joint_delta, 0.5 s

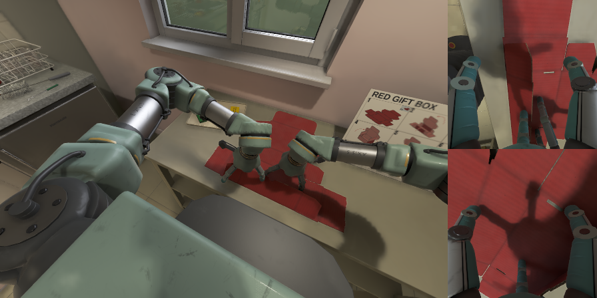R joints 85 17 -109 102 -139 84 68, 500 -36 26, 25 0 -97, -97 -1 -25, 142, tips 0 -82 146, 72 42 146, -71 40 146. L joints 84 29 -102 125 -144 107 93, 404 120 70, 15 11 -98, 86 47 18, 142, tips 0 82 147, 71 -41 147, -72 -38 147. Torso joints 368. Base. Head 27 52. Camera 90 35 596, 55 29 -78, 46 -89 0

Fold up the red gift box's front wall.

R486499489499472491517500t500500501i494499503m499505499 L477502493452476465485500t500500500i500500500m498503500 B500500500
